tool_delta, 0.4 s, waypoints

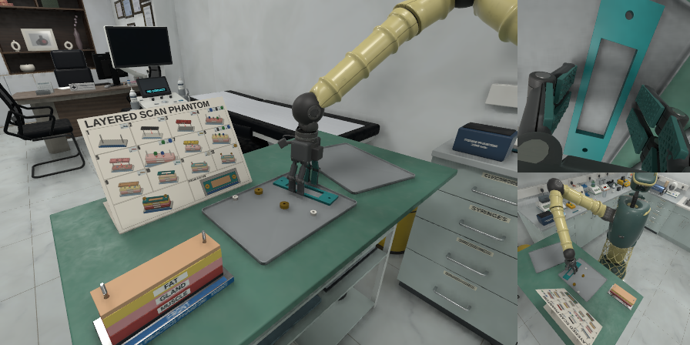R 131 401 727, 0 100 1, 65 -1 76, 70. Camera 431, -1 44 90, 100 2 0

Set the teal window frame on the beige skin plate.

R500500508500500499499
